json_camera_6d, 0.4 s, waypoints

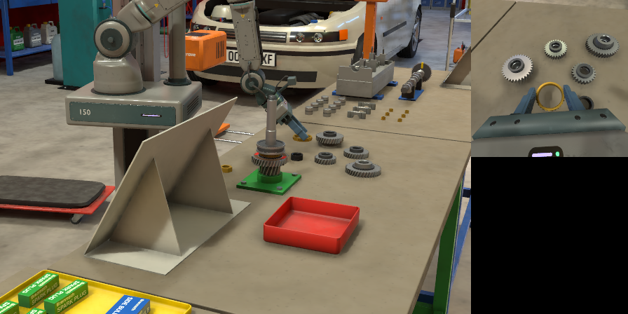R 206 -73 2084, 69 70 18, -5 30 -95, 56. Base. Camera 1420, 1 -95 -30
{"arm": {"position": [0.206, -0.073, 2.084], "rotation": [0.720, -0.648, -0.247, -0.054, 0.303, -0.952], "gripper": 0.056}, "base": [0.000, 0.000, 0.000]}

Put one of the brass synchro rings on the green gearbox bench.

{"arm": {"position": [0.210, -0.038, 2.106], "rotation": [0.720, -0.653, -0.234, -0.034, 0.304, -0.952], "gripper": 0.042}, "base": [0.000, 0.000, 0.000]}
